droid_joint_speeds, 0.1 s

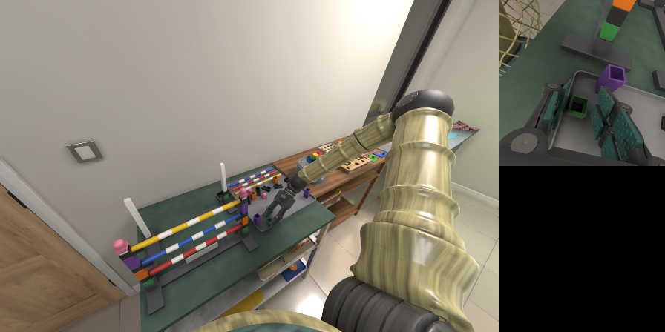R joints 138 58 -6 112 -5 -42 51, 532 -407 50, -5 71 -71, 100 7 0, 41. Torso joints 678. Base. Camera 126 -46 744, 71 -42 -57, -51 -86 0

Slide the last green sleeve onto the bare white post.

[-0.02, 0.00, 0.02, -0.01, 0.01, -0.01, 0.00, 0.81, 0.000, 0.000, 0.000, 0.00]
